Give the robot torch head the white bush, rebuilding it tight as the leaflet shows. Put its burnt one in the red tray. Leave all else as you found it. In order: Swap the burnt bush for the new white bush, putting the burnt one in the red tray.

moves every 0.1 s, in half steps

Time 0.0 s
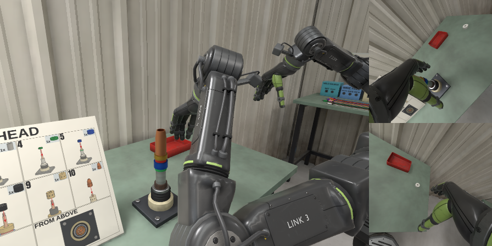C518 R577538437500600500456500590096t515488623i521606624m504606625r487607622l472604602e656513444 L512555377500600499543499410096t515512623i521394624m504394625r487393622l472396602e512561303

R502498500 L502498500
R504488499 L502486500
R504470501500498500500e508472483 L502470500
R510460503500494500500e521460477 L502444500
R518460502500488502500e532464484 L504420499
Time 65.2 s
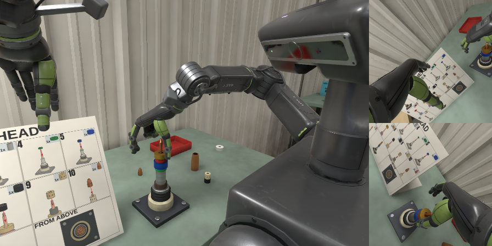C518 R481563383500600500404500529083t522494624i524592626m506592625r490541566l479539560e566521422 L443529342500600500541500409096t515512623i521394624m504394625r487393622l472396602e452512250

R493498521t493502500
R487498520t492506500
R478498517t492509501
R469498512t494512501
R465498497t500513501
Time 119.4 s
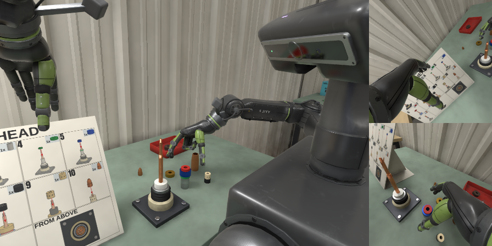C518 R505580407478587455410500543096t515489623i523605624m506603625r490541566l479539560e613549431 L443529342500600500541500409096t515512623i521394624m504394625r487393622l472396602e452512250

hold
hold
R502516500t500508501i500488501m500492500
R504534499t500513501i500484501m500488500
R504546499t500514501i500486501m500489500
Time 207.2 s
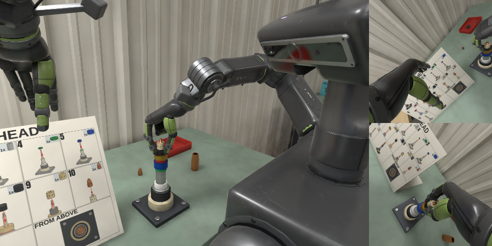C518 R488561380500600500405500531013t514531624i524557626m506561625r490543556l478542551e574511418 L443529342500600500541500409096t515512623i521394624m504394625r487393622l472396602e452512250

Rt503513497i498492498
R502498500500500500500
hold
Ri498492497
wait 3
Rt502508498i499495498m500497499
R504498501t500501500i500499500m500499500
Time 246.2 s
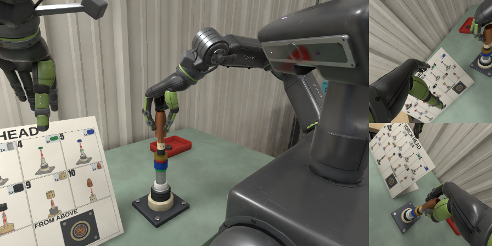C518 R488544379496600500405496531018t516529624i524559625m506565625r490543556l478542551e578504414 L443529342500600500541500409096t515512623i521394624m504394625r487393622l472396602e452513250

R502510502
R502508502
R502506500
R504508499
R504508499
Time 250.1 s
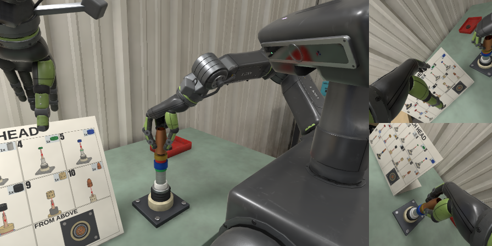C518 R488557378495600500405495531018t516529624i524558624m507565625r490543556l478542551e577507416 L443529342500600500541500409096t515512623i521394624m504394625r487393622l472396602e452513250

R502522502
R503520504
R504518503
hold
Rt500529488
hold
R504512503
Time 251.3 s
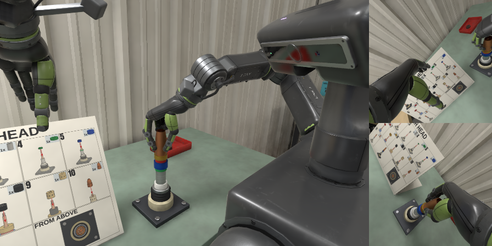C518 R488558378496600500405496531017t517530624i523559625m505565625r490543556l478542551e577508416 L443529342500600500541500409096t515512623i521394624m504394625r487393622l472396602e452513250

R504494503500500500500
Rt498528489
hold
Rt498516495i499494498m501489495
Rt500502500i500499500m500499500
R503494504t500498500i500502500m500502500
Rt500496500i500504500m499504500
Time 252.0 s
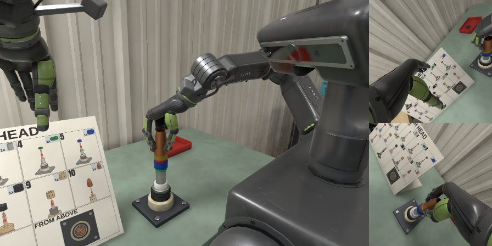C518 R488558378496600499405496531022t517527624i524561625m505567625r490543556l478542551e577508416 L443529342500600500541500409096t515512623i521394624m504394625r487393622l472396602e452513250

R502486502t499492500i500513500m500509500r500499502l500499501
R502470502t499478500i500527499m500521500r500500504l500498504
R502452500t499473500i499533499m501526500r500499503l500499503
R502436500t499479500i500522500m501518500r500499506l501499505
R506430503t499490500i500509500e510478485
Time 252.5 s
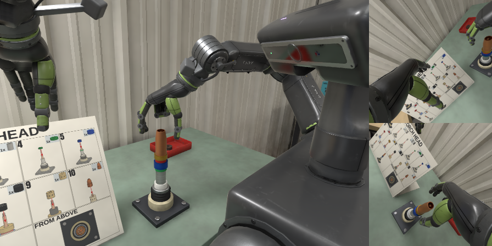C518 R488548379496600500405496531077t516502624i523594625m505593625r490541560l478540554e578506415 L443529342500600500541500409096t515512623i521394624m504394625r487393622l472396602e452513250

R513438508500504500500m501501500r500500504l500500503
R529452518500508500500r500500502l500500502
R549470536500512498500r500500502l500500502
R565478548500514498500
R576480554499518496500e570510509
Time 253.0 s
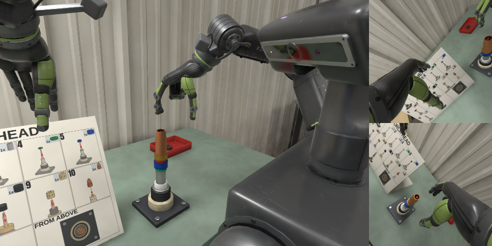C518 R499537387497600500408497540080t515499625i524594625m506594625r490541565l478540559e587504415 L443529342500600500541500409096t515512623i521394624m504394625r487393622l472396602e452512250

R578478554499518496500r500499501e571510505
R576480552501518496500l501499501
R567482546501516496500
R549486536502512498500
R531492522500508498500
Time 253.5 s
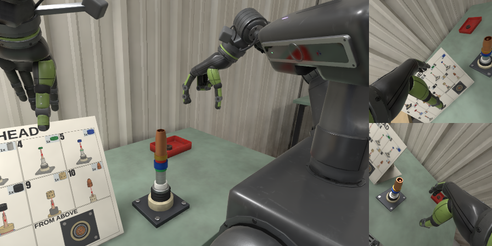C518 R516532399499600500415499552080t515499625i524594625m506594625r490540566l479539560e603508417 L443529342500600500541500409096t515512623i521394624m504394625r487393622l472396602e452513250

R513496510
hold
hold
hold
hold
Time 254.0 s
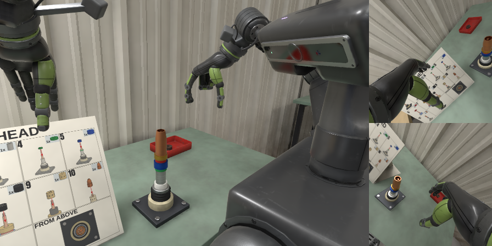C518 R517532399500600500415500553080t515499625i524594625m506594625r490540566l479539560e604509417 L443529342500600500541500409096t515512623i521394624m504394625r487393622l472396602e452513250

hold
hold
hold
hold
hold
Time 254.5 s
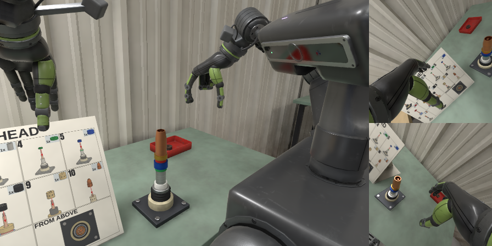C518 R517532399500600500415500553080t515499625i524594625m506594625r490540566l479539560e604508417 L443529342500600500541500409096t515512623i521394624m504394625r487393622l472396602e452513250

done
